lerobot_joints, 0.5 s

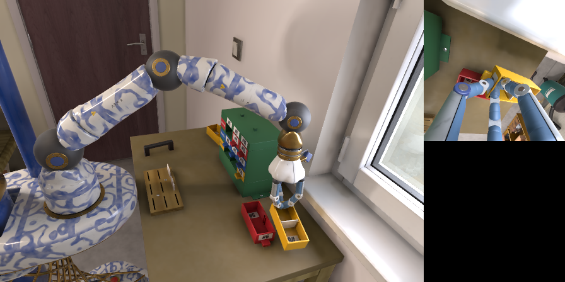R joints -1 51 -37 68 23 67 67, 608 -212 90, 0 -12 -99, -16 -98 12, 0, tips 0 -10 145, 6 4 146, -5 4 146. Torso joints 514. Base. Camera 242 -649 619, 28 80 -53, 95 -31 4
{"j1.pos": -1.3, "j2.pos": 50.5, "j3.pos": -37.2, "j4.pos": 67.7, "j5.pos": 23.3, "j6.pos": 67.0, "j7.pos": 66.6, "grip.pos": 0, "thumb_x.pos": 0.0, "thumb_y.pos": -9.7, "thumb_z.pos": 145.5, "index_x.pos": 5.6, "index_y.pos": 3.8, "index_z.pos": 145.9, "middle_x.pos": -4.8, "middle_y.pos": 3.9, "middle_z.pos": 146.0, "t1.pos": 514.5, "forward.pos": 0.0, "left.pos": 0.0, "turn_left.pos": 0.0}

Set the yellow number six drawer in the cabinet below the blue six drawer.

{"j1.pos": -9.7, "j2.pos": 30.3, "j3.pos": -38.5, "j4.pos": 100.0, "j5.pos": 18.0, "j6.pos": 55.0, "j7.pos": 56.7, "grip.pos": 29, "thumb_x.pos": 0.0, "thumb_y.pos": 19.2, "thumb_z.pos": 125.3, "index_x.pos": -27.5, "index_y.pos": -15.6, "index_z.pos": 112.6, "middle_x.pos": 29.1, "middle_y.pos": -17.5, "middle_z.pos": 110.5, "t1.pos": 514.5, "forward.pos": -0.1, "left.pos": 0.0, "turn_left.pos": 0.0}
